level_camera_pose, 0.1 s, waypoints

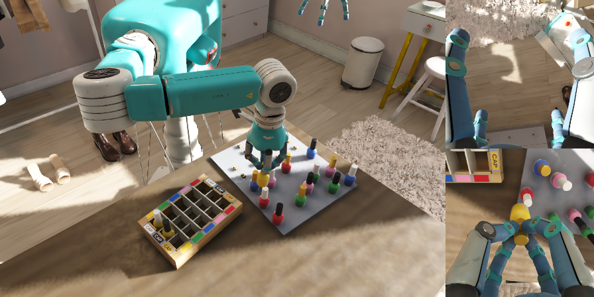R 87 519 497, 0 100 -1, 100 0 0, 10, tips 0 -10 123, 12 0 123, 0 13 124, -11 0 123. L 322 390 1054, 0 100 0, -33 0 -94, 126, tips 0 73 123, 73 0 123, 0 -73 123, -73 0 123. Base. Camera 692, -1 68 73, 100 1 0
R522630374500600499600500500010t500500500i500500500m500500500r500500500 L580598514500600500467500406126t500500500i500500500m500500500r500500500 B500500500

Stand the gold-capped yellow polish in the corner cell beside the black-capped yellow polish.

R495630359500600500600500500000t500517490i478500485m500475484r522500486 L580597513500600500467500406126 B500500501
